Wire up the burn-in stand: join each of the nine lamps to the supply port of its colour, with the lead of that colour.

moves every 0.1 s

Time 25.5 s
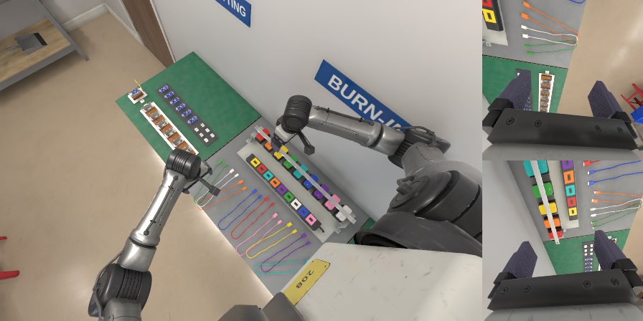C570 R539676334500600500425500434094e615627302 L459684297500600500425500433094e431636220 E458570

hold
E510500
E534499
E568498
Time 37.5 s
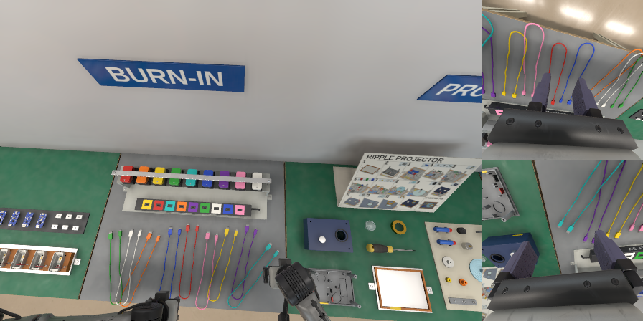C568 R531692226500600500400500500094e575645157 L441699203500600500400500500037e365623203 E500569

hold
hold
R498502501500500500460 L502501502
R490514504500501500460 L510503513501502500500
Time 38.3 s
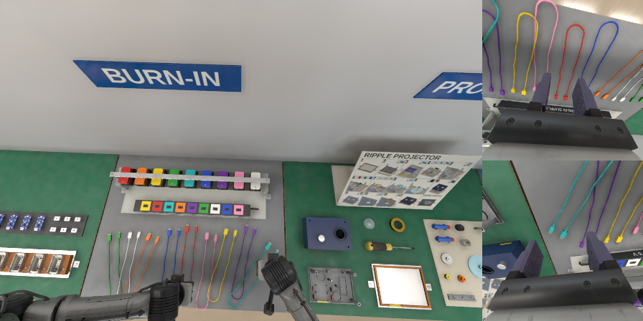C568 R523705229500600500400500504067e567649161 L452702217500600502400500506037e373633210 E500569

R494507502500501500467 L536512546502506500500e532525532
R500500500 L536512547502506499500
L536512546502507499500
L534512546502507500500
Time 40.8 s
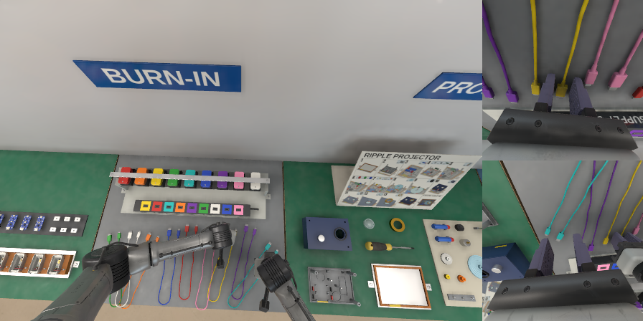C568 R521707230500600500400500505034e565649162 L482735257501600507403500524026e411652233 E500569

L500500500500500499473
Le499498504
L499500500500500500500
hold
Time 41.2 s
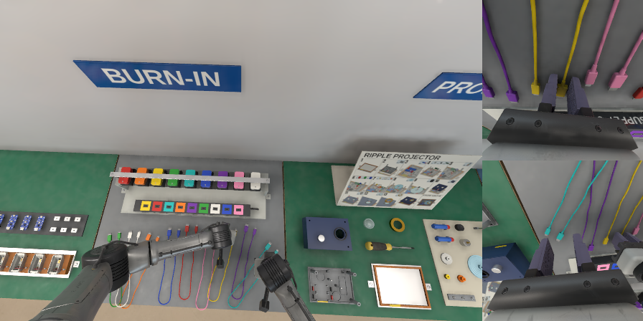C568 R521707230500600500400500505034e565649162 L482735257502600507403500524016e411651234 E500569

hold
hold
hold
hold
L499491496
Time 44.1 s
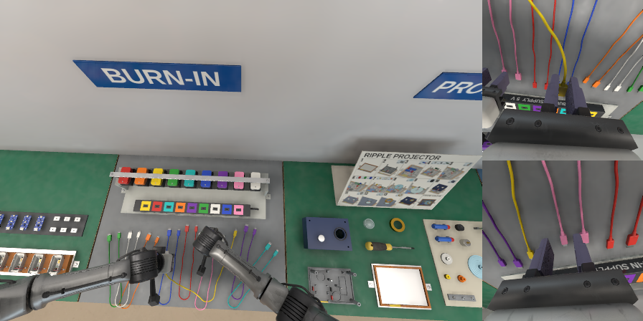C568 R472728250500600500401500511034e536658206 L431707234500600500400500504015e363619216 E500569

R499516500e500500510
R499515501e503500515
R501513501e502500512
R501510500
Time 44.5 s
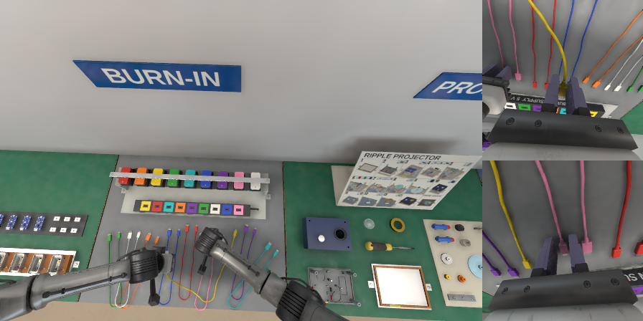C568 R472734250500600501401500512022e537658210 L431707234500600500400500504015e363619216 E500569

hold
R499502500
hold
R500500499500500500478
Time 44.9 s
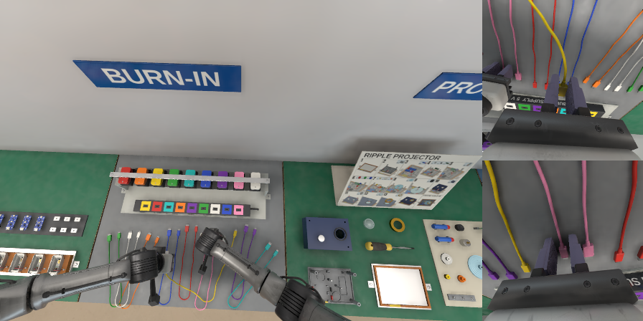C568 R472736250500600500401500512022e536658210 L431707234500600500400500504015e363619216 E500569

hold
hold
hold
hold
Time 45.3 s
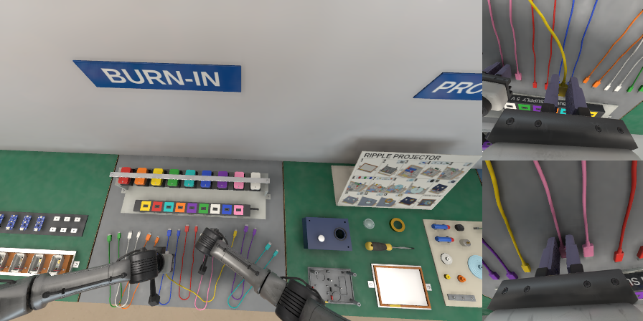C568 R472735250500600500401500512012e536658210 L431707234500600500400500504015e363619216 E500569

hold
hold
hold
R500492497
R499483494 L502501501
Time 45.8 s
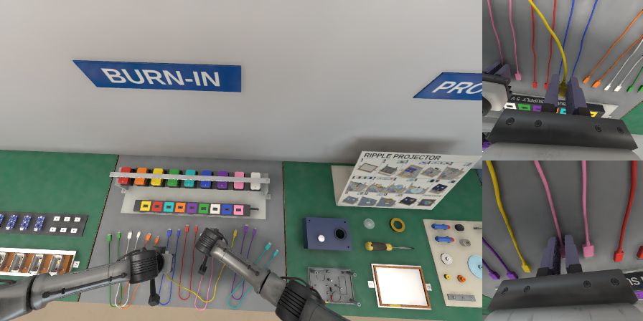C568 R472734249500600500401500512011e537658210 L431707234500600500400500504015e363619216 E500569

R499472490 L513504506501501500500
R500464488 L526507512
R506462487 L539510518502501500500
R514464486 L545512521502502500500
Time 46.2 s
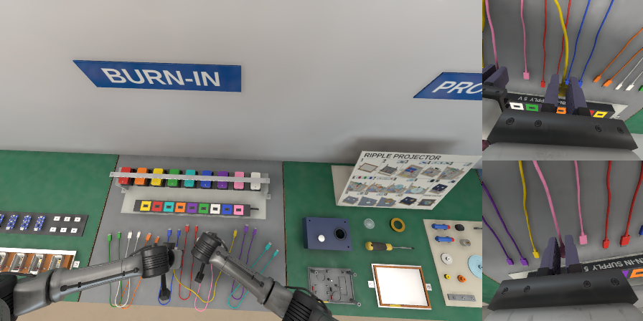C568 R472721245500600501401500512011e541659203 L440709238500600501400500506015e369627219 E500569

R528473485500499500500e532503483 L547512522502502500500
R541482483500498500500e543503483 L547512522502502499500
R550488483500497499500 L547512522503501499500
R551490483500497499500 L546513521503502500500e541525519
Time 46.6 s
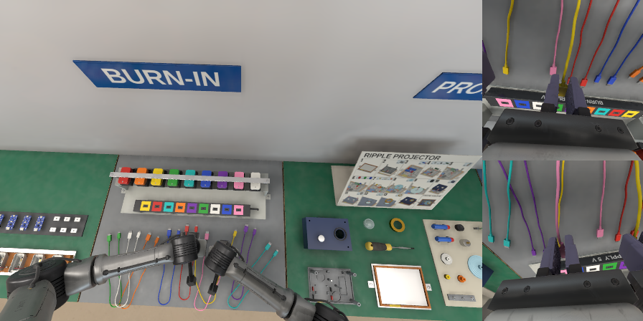C568 R486712238500600501400500509011e556660195 L459714247501600505400500508015e385640225 E500569

R552490483 L540516520
R550490485500498500500 L530521519501501500500
R545491485499497500500 L517527514
R537493488 L508531510
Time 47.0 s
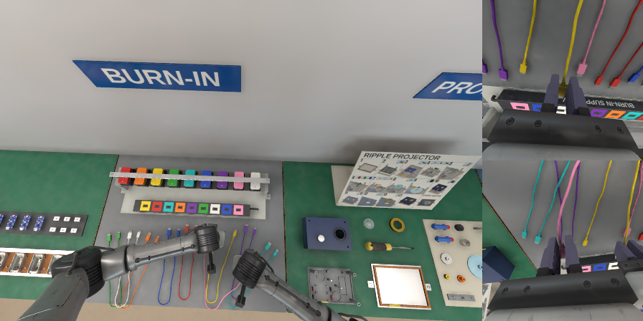C568 R506708232500600501400500506011e575657188 L473723255501600506400500510015e399647231 E500569

R521496493 L502529507501500500500
R507499497 L500524505
L499518503
L499513502500500500510
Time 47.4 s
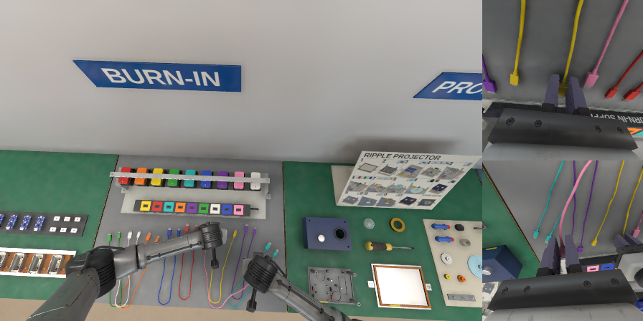C568 R512707230500600500400500505011e581655186 L473733257500600507400500510015e404650231 E500569

L500507501
L500502500
R500500501
hold
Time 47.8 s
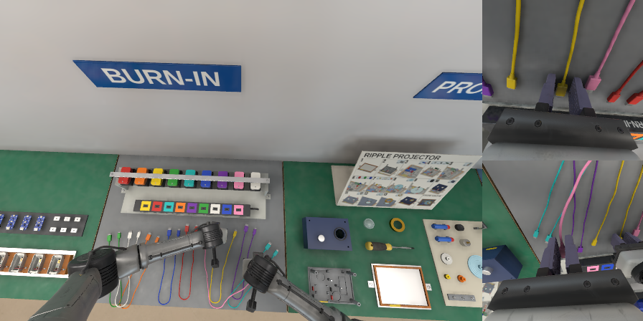C568 R512707230500600500400500505011e581655186 L473735257501600507400500510025e405650230 E500569

hold
hold
L499492500
L497484499500500500513e489494503
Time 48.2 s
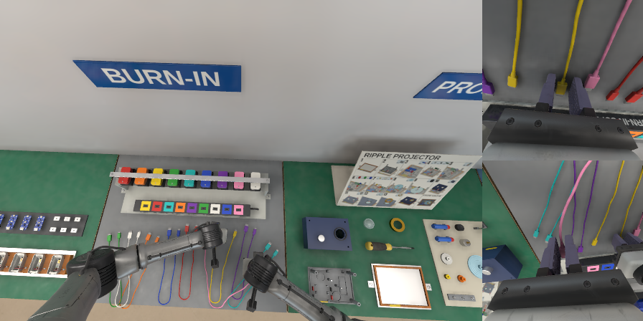C568 R512707230500600500400500505011e581655186 L473733257501600507400500510025e404650230 E500569

L489481495
L480485490500499500500
L475490487
L476494488500498500500
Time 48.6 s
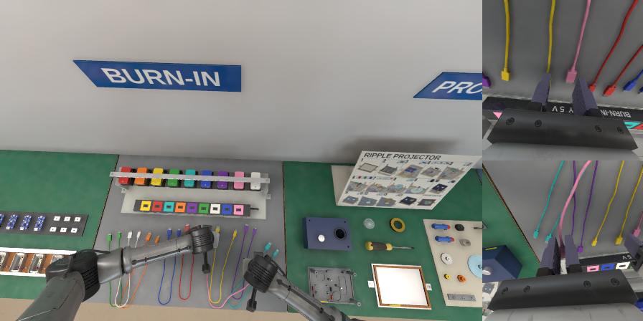C568 R512707230500600500400500505011e581655186 L465727253501600507400500509038e396646229 E500569

L485497493
hold
hold
hold
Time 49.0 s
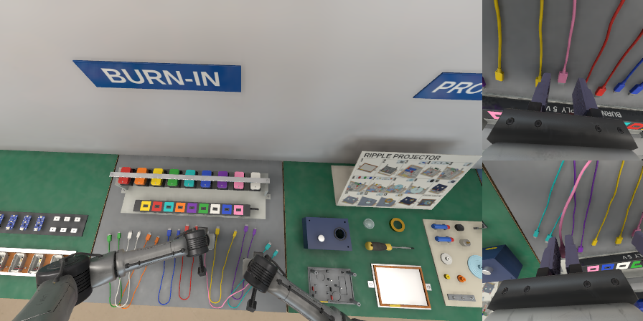C568 R512707230500600500400500505011e581655186 L462727252501600507400500508038e392645227 E500569

L499506500500500500488
L499513500500499500500
L500516500
L501515500
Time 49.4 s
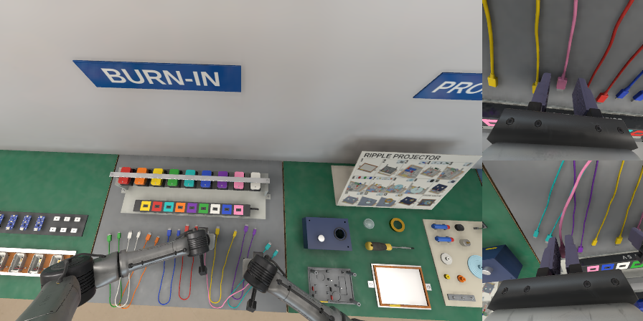C568 R512707230500600500400500505011e581655186 L462732252501600507400500507035e394646226 E500569

L500512500
L499510500
hold
hold
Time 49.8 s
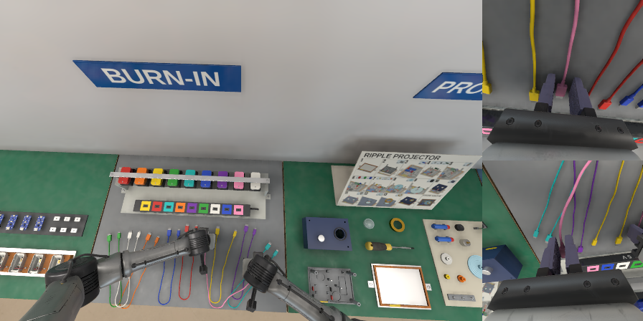C568 R512707230500600500400500505011e581655186 L462735252501600507400500507026e396647226 E500569

L501500500
L500500500500500500474
hold
L500500500
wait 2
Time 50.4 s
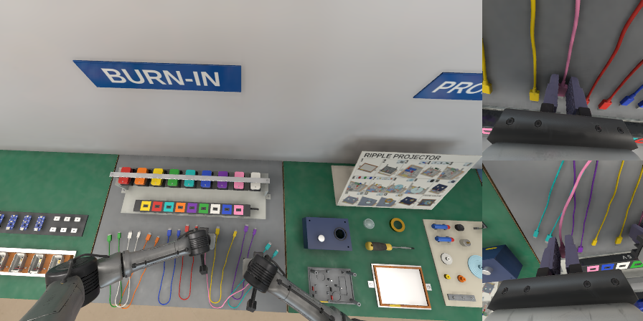C568 R512707230500600500400500505011e581655186 L462735252501600507400500507015e396647226 E500569

hold
hold
hold
R501495514 L500491497500501500500e495496503
R501491530 L500480495501503500500
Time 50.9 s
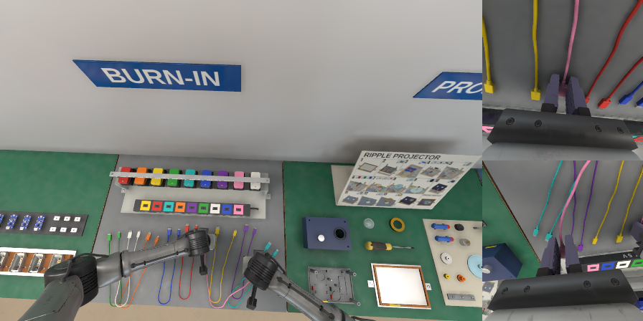C568 R512706233500600500400500505011e581656187 L462733251501600507400500508015e395647226 E500569

R501487545e495507532 L499468496505511502500
R502486549 L499461499509519503500
R503485552 L501458499512525504500
R503485552 L502459501513528506500
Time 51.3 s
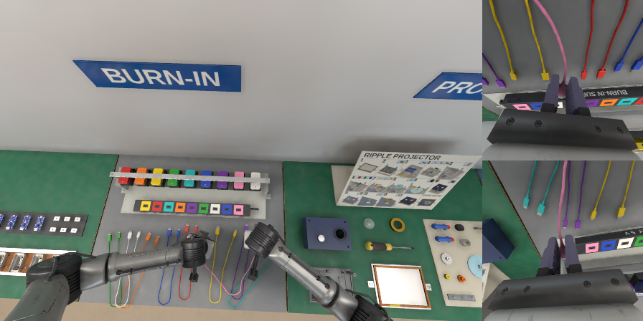C568 R513700253500600500400500505011e578658201 L462717250500598520406493534015e388642227 E500569

R503485551 L504465501514529509500
R506486549 L507472501514530511500e501496514
R516489539 L510477500514529512500e506499515
R527492527 L511478499514529513500e508500515
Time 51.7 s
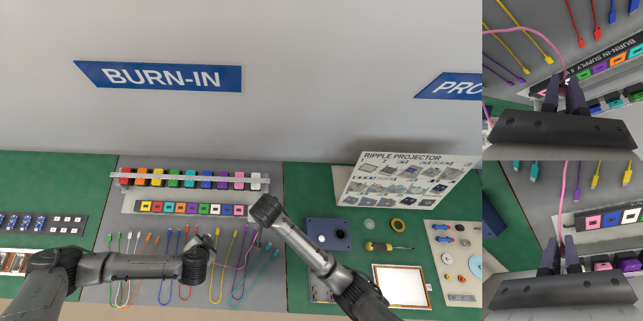C568 R518695271500600500400500505011e575659214 L465706251498592540430470565015e387640232 E500569

R540496513 L511479498514528513500
R546500504 L511479499514528513500
R540503501 L512480499514527514500
R528506501 L513482499514526515500
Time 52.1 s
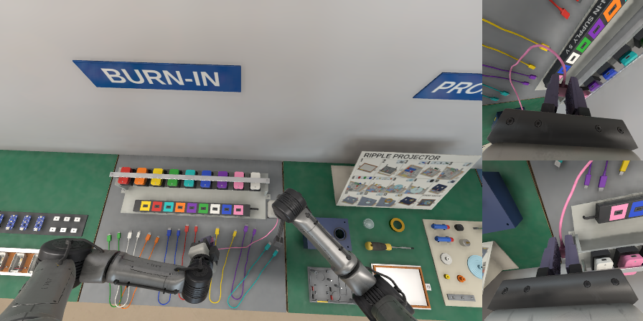C568 R534695274500600500400500505011e587655213 L470697250500582558468446577015e391640237 E500569

R512509502 L513486500514524518500e520505518
R500512503 L514489502514522521500
R494512503 L516490502514521523500
R494510502 L517491501514520523500e524511503
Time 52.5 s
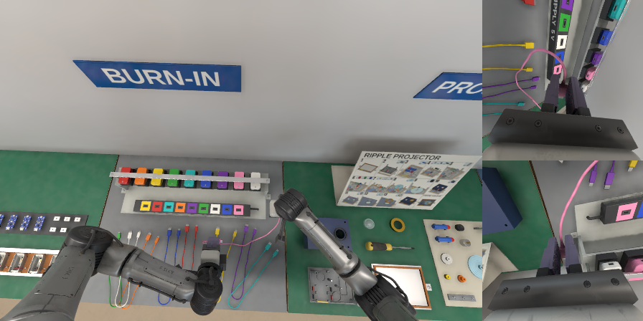C568 R534699275500600500400500505011e588655213 L476692250499568573511428568015e400643244 E500569

R496506501 L517491501514520523500e517513489
L517491500514520523500e512514481
L517491501514520524500e510513480
L517492502515519525500e509512480
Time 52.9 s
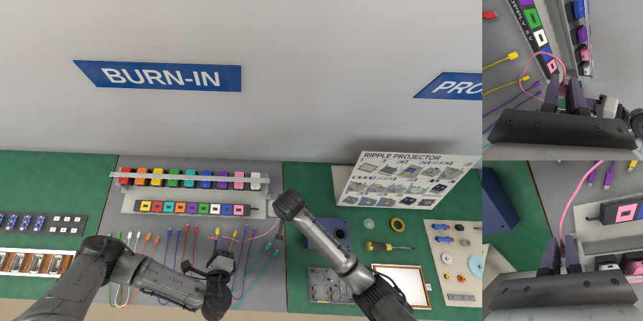C568 R534700275500600500400500505011e587655213 L483689251501552585552427544015e406648239 E500569

L515495502514516526500e510512478
L513498503514513527500e511512475
L512501504514511529500e511512474
L512501504515510530500e512511473
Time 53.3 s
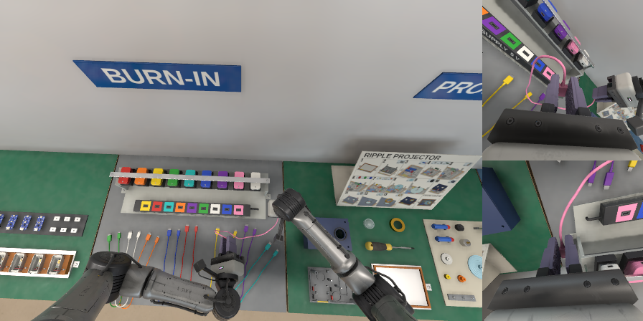C568 R534700275500600500400500505011e587655213 L489688252500534594583448519015e411653229 E500569

L511501503515509530500e512509475
L511502503515509530500e513506488
L511503505514509529500e513505495
L511506508513508526500e512504497
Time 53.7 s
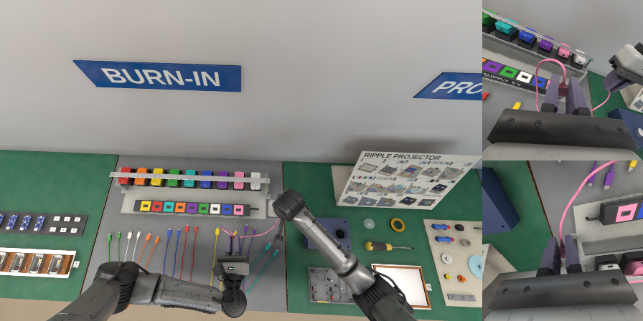C568 R534700275500600500400500505011e587655213 L493689254502514599599484501015e416656223 E500569

L509517513509506519500
L506529519506504512500
L503537527
L502541530
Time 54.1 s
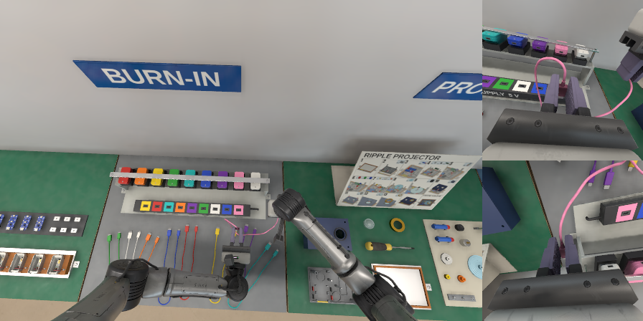C568 R534700275500600500400500505011e587655213 L495701263505506600600500495015e422657224 E500569

L501539529499500500500
L501533528
L501525527
L501517527
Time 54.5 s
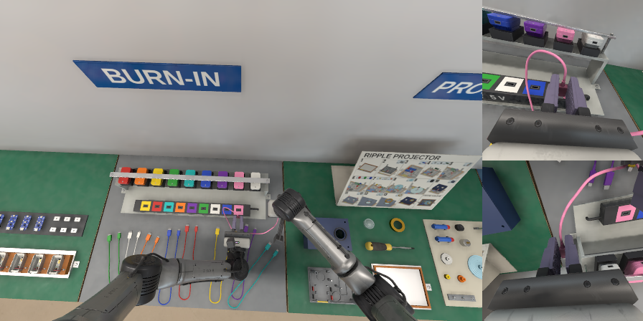C568 R534700275500600500400500505011e587655213 L496714274505507600600500495015e431658227 E500569

L501509525
L501504521
L501501511
L500500504
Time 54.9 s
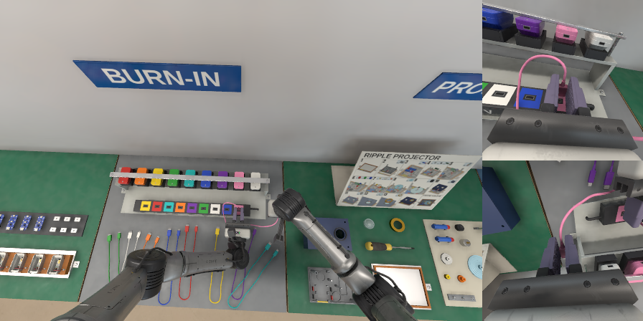C568 R534700275500600500400500505011e587655213 L496715281505507600600500495015e434657230 E500569

hold
hold
R500500500 L500501500501500500500
L499503500501500501500
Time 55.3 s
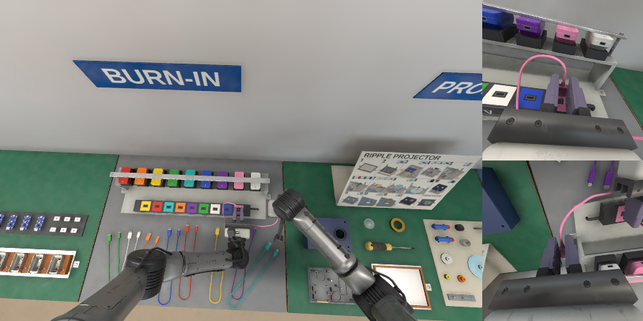C568 R534700275500600500400500505011e587655213 L496716282505506600600500495015e434657230 E500569

L499504500
L499505500
L500506500
L501506500
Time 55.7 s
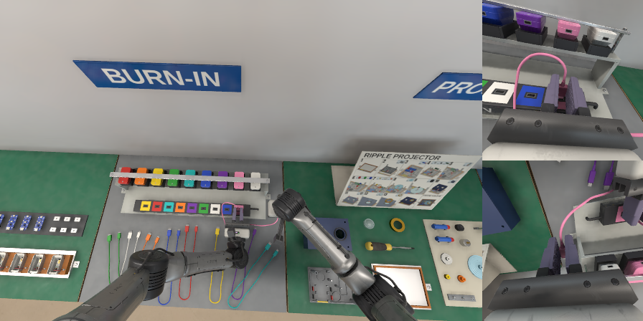C568 R534700275500600500400500505011e587655213 L496718282505506600600501495015e436657230 E500569

L501507500
L500509500
L500509500
L500509500
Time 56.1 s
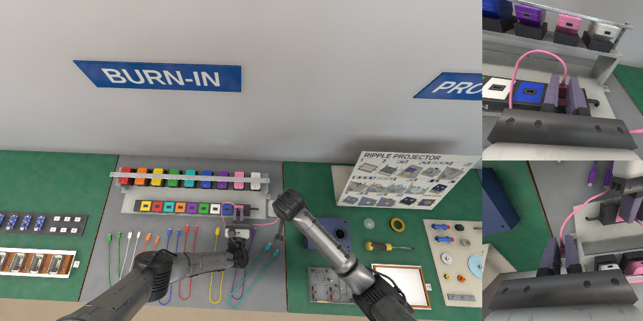C568 R534701275500600500400500505011e587655213 L496720281505505600600500495015e439658229 E500569

L500507500
L500507501
hold
hold
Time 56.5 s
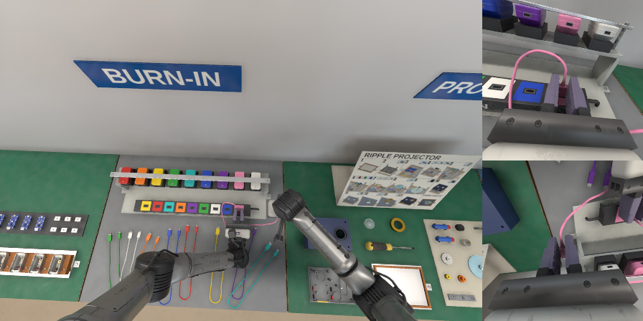C568 R533701275500600500400500505011e587655213 L496720281504504600600500496015e440658229 E500569

L500505501
L500502500
L500500500
L500499500
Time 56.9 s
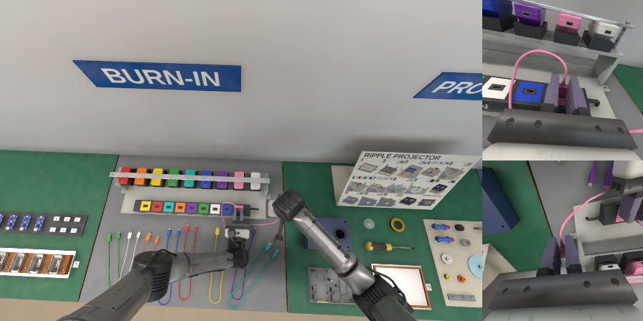C568 R534700275500600500400500505011e587655213 L496720281505506600600501495015e438658229 E500569

hold
hold
L500499500501500500511
L500500500
hold
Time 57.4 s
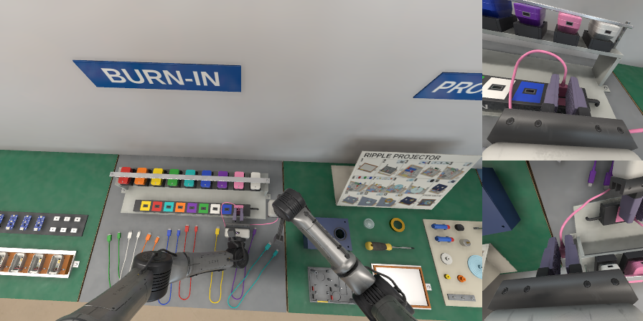C568 R534700275500600500400500505011e587655213 L496720282505506600600501495015e438658229 E500569

hold
hold
hold
hold
hold
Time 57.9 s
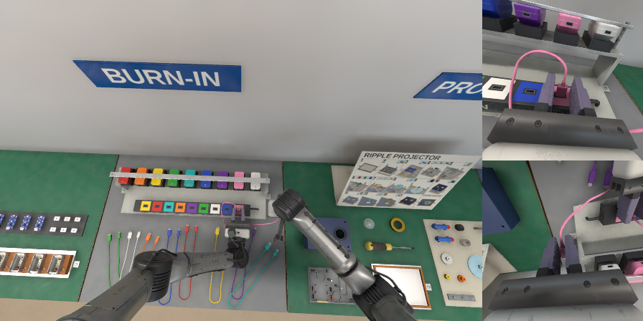C568 R534700275500600500400500505011e587655213 L496720282505506600600501495026e438658229 E500569

L500499490497500500500e492500500
L499497479493500500500
L498492467490500501500
L497486460488500501500
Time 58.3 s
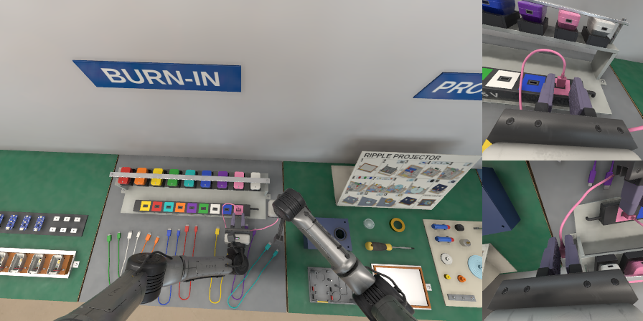C568 R534700275500600500400500505011e587655213 L496718274505514599600501495026e432658227 E500569

L498478455486500501500
L498472453485500501500e468498483
L498467452485500500500e472497483
R498500500 L496467454486499499512e476497482
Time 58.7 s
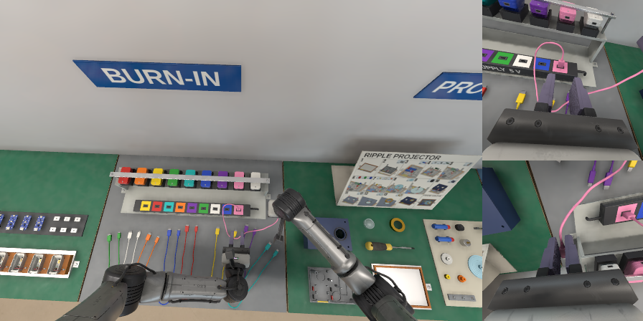C568 R534700275500600500400500505011e587655213 L495708255505535594600500495026e419657220 E500569

R485499501 L488472463487495494500e477496481
R469497502501499500500 L479480472488491488500e474494482
R454495503 L468490484489486482500
R447495503 L462497491489482477500
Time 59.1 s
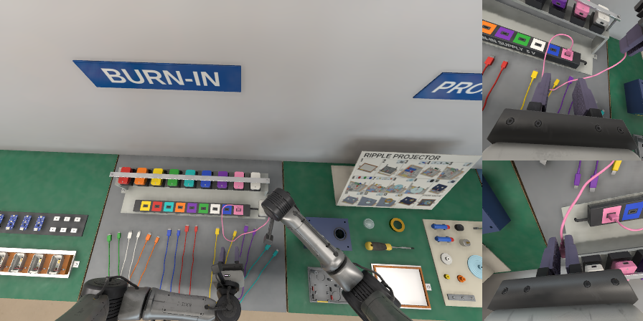C568 R523699276500600501400500505011e579657216 L487699243501550586599485507038e408655213 E500569

R445495503e458506517 L459501494488480474500
R446496503501500500500e459503517 L458501495488480474500
R454499507 L459501495489480474500
R463503510 L460501494489479474500
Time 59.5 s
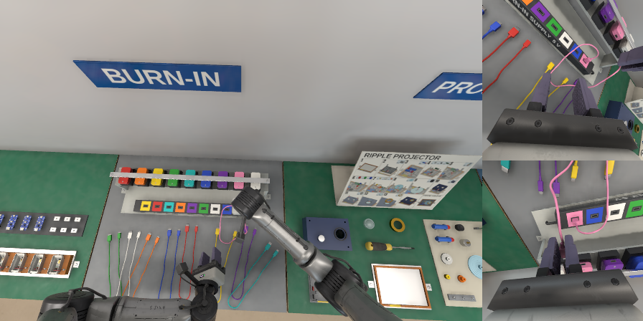C568 R502698277500600502400500504011e563659223 L470699240499564576581455538038e392647207 E500569

R479509517500500500500 L461501494489479475500
R491513521 L461501495489478476500
R500512522 L462501495489475478500
R501508517 L466501495489475482500e475477495
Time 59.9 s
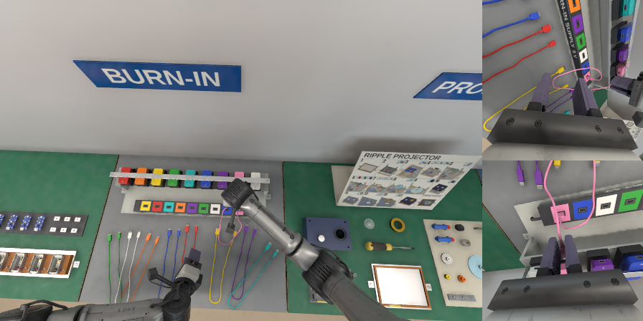C568 R496702285500600502400500504011e556658229 L454700238501576565545442567038e378637202 E500569

R501504510 L478501496493483489500
hold
hold
L501500500
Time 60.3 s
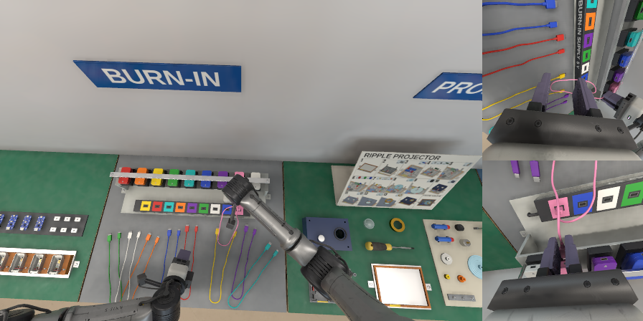C568 R496703288500600502400500504011e555657231 L449700237499580560529442577038e374633201 E500569

hold
hold
R500500503500500499500
R500500506
